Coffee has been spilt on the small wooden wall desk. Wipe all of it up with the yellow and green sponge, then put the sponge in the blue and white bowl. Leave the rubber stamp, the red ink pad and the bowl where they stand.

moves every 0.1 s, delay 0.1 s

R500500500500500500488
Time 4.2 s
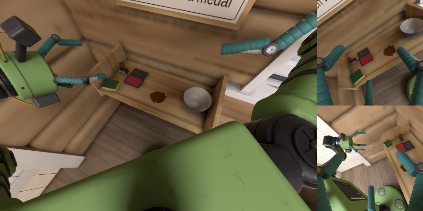C561 R520512294417543536537494593102e601536311 L455551309555545571580495441102e387582248

R496503505501498499500
R489509512503495497500
R479517522506491493500
R470524530508488491500
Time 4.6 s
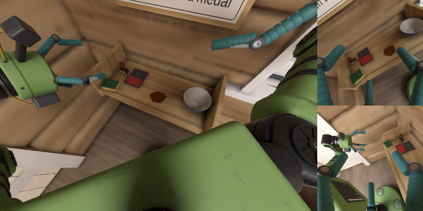C561 R517513296417544534534492594090e600537312 L455551309555545571580495441102e387582249

R464530535509486489500
R462534535510485489500
R462538532511484488500
R463541530511484488500
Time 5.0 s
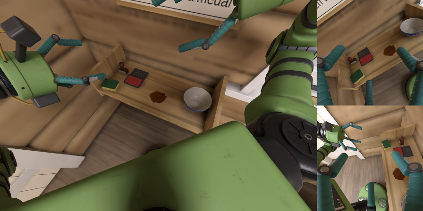C561 R507522307418551525517480596090e591546320 L455551309555545571580495441102e387582248

R463544528511485488500
R463547527511485489500
R463549526511485489500
R463549525511485489500
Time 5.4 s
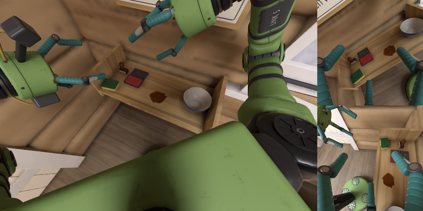C561 R491540318422561516491464593090e581556325 L455551309555545571581495441102e387582248

R463549525511485488500
R463549525511484488500
R463549525511484488500
R462549525511485489500
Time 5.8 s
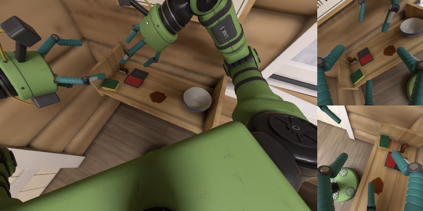C561 R478558327429570509467456584090e571564328 L455551309555545571581495441102e387582248

R463549526511485489500
R463549526511485489500
R463548526511485488500
R463548526511485488500
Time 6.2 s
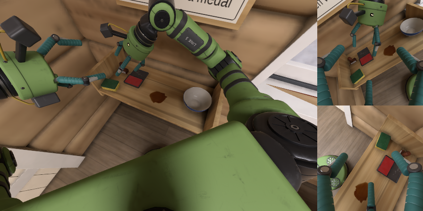C561 R465576336438578506446452569090e560569329 L455551309555545571581495441102e387582248

R463548527511485488500
R463548527511485489500
R463548527511485489500
R463547527511485489500
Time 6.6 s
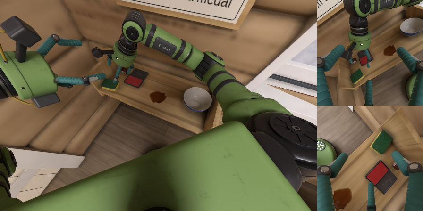C561 R451593345450586506427454550090e546570329 L455551309555545571581495441102e387582248

R464545528510486489500
R465543527510487490500
R470536524508489492500
R477527519507492495500
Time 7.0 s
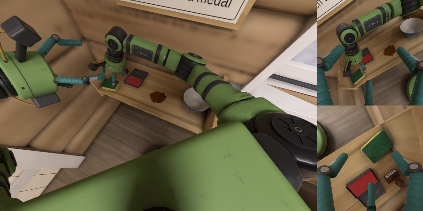C561 R438610354460592507414460531090e528569327 L455551309555545571581495441102e387582248

R487515513504496497500
R494506507
R499500503501500500500
hold
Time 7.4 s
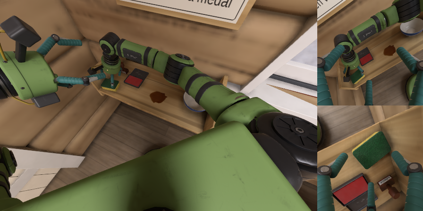C561 R434616359464593509411463524090e518567323 L455551309555545571580495441102e387582248

hold
R499502501
R495510502
R491519503
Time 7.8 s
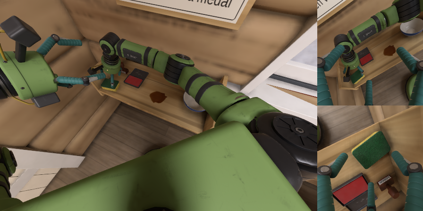C561 R433616359463593510411462524090e518567323 L455551309555545571580495441102e387582248

R488527503
R487530504
R488528504
R490523503501500500460
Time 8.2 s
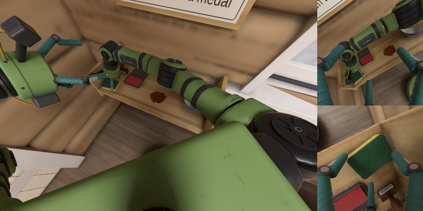C561 R429625360463593509411462524090e511568320 L455551309555545571580495441102e387582248

R493514502
R497507501
hold
hold
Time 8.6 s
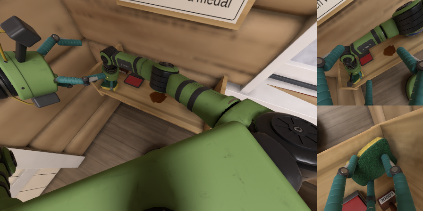C561 R427629361463592510411462524053e505568315 L455551309555545571580495441102e387582249

hold
hold
hold
R506492498500502500500
